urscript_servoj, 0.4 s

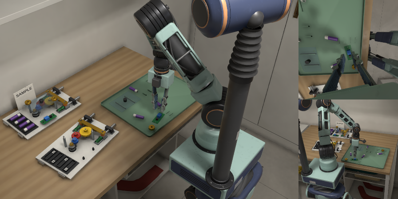R joints -28 36 -57 130 51 44 12, 365 -104 68, -2 7 -100, -98 -21 0, 26. Torso joints 366. Base. Camera -357 794 1068, 50 -58 -64, -75 -66 0
servoj([-0.4973, 0.6296, -0.9923, 2.2665, 0.8933, 0.7739, 0.2143])
rq_move(207)
set_torso([0.366])
set_base([0.000, 0.000, 0.0000])

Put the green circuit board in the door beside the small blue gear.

servoj([-0.4935, 0.6361, -0.9815, 2.2695, 0.9023, 0.7631, 0.2079])
set_base([0.000, 0.000, -0.0001])
